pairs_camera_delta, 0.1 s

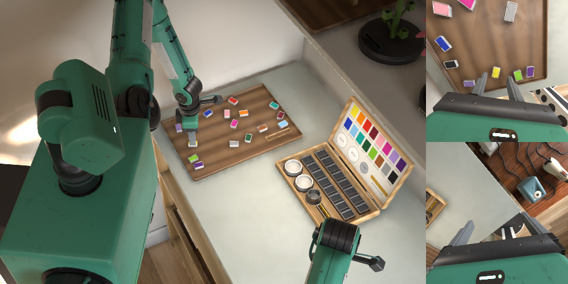R 265 329 1369, 3 64 77, -12 77 -63, 110. L -66 -22 1908, 5 64 77, 1 77 -64, 45. Camera 1509, -4 -64 -77

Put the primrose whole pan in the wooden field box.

R: position x=+0 y=+0 z=+0 | L: position x=-3 y=+2 z=+6 rotation rx=-0.2 ry=-0.2 rz=-0.2
